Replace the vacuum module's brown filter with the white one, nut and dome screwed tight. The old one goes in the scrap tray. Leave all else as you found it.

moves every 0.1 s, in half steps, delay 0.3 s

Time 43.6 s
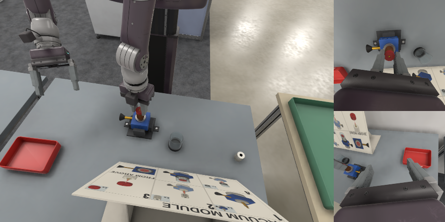C555 R427608340521561424404500473094e424508403 L489628338500600500598500483028e504511367

L502500501500394500500
L503500503500392500500
L503500503500394500500
L503500503500394500500
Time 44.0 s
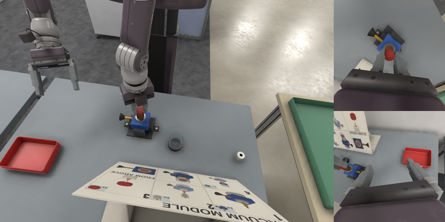C555 R427608340521561424404500473094e424508403 L489628338500600500582499558028e505511367

L502500501500394500500
L502500501500394500500
L502500501500394500500
L503500503500394500500
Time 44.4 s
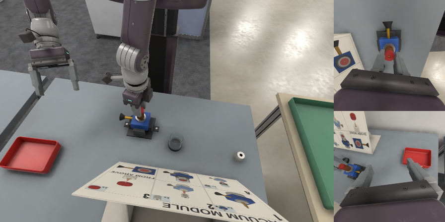C555 R427609340521561424404500473094e424508403 L489628338500600500517500599028e505511367

L502500501500398500500
L502500501500424500500
L502500501500454500500
L503500503500478500500
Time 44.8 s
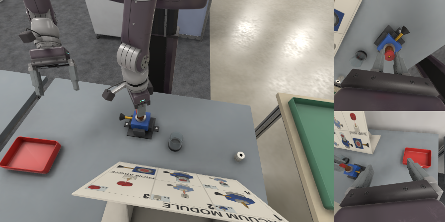C555 R427609340521561424404500473094e424508403 L489628338500600500442499582028e505510367

hold
hold
hold
hold
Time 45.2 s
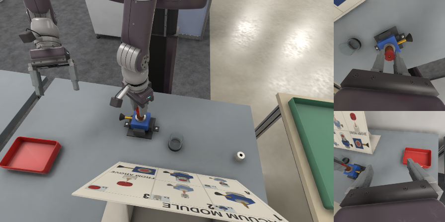C555 R427609340521561424404500473094e424508403 L489628338499600500426500568028e505510367

hold
L503500503
hold
hold
L503500503500500500510
L503500503500500500509
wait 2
L502500501500524500500
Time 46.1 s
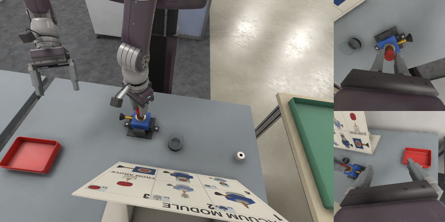C555 R427608340521561424404500473094e424508403 L489628338499600500426500568037e505510367

L502500501500568500500
L502502501500600500500
L502502501500610500500
L503502503502612501500
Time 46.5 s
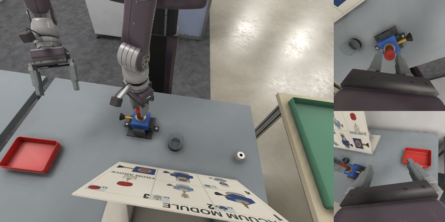C555 R427609340521561424404500473094e424508403 L489628338500600500436500577037e505510367

L503502503502612501500
L502502501500612500500
L502500501500612500500
L502500501500610500500
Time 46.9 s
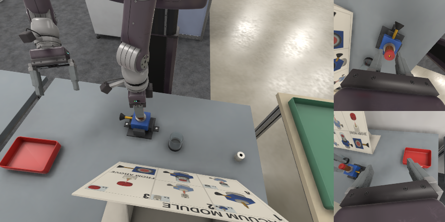C555 R427608340521561424404500473094e424508403 L489628338500600501512499599037e505511367

L502502501500610500500
L502502501500610500500
L503502503502610501500
L502502501502612501500
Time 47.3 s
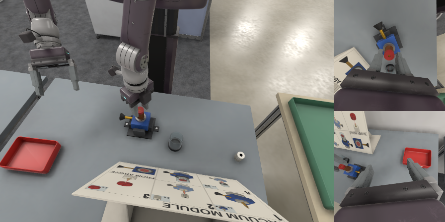C555 R427608340521561424404500473094e424508403 L489628338501600500581499558037e505511367

L502502501500612500500
L502500501500612500500
L502500501500610500500
L502502501500612500500
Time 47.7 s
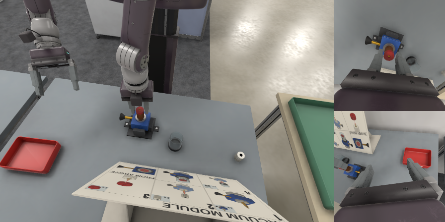C555 R427608340521561424404500473094e424508403 L489628338501600500595499470037e505511367

L503502503500612500500
L503502503500610500500
L502502501500612500500
L502502501500612500500
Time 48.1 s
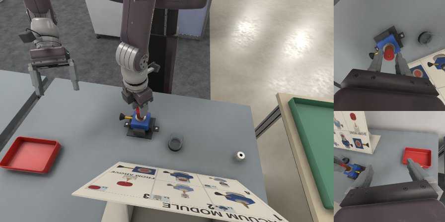C555 R427608340521561424404500473094e424508403 L489628338501600500551499414037e505510368

L502502501500610500500
L502502501500610500500
L502502501499610502500
Re502496501 L502500501500612503500e500492494
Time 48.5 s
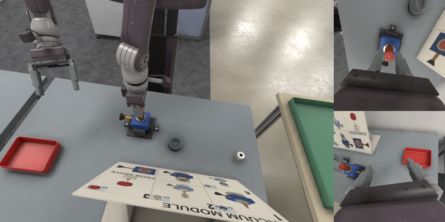C555 R427608340521561424404500473094e424508403 L489628338500600499471500404037e505510368

L503500503500612500500
L502502501500594500500
L500504503500562500500
L502500501499534502500
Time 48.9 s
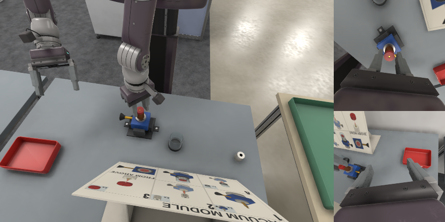C555 R427608340521561424404500473094e424508403 L489628338499600500410499456037e505510367

L502500501
L502500501500502500500
hold
L502502501500500500463
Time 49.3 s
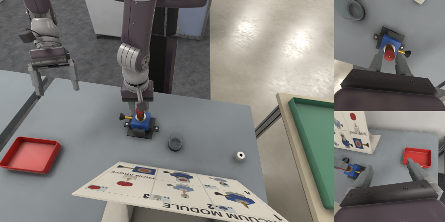C555 R427609340521561424404500473094e424508403 L489628338499600500400499496037e505510367

hold
hold
hold
L503502503500474500500
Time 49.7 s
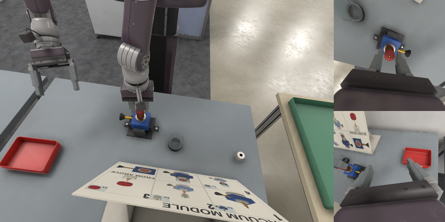C555 R427608340521561424404500473094e424508403 L489628338499600500400499496028e505510367

L503502503500430500500
L503502503500400500500
L502500501500390500500
L502500501500390500500
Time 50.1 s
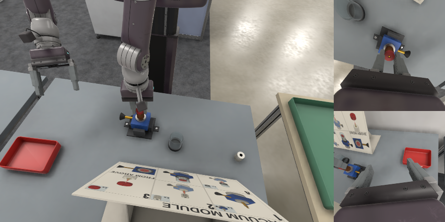C555 R427609340521561424404500473094e424508403 L489628338500600500402500482028e505510367

L502500501500390500500
L502500501500388500500
L502500501500388500500
L502500501500388500500
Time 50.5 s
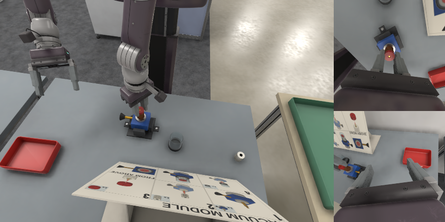C555 R427609340521561424404500473094e424508403 L489628338500600500445500417028e505510367

L502500501498388499500
L502500501498388499500
L503500500500388500500
L504500501500390500500
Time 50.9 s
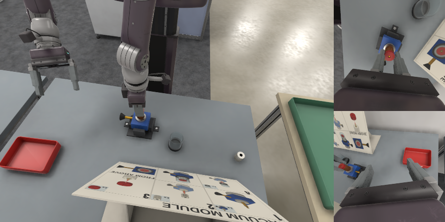C555 R427608340521561424404500473094e424508403 L489628338500600500524500403028e504510367

L503500503498390499500
L503500503498388499500
L503500503500388500500
L504500501500388500500
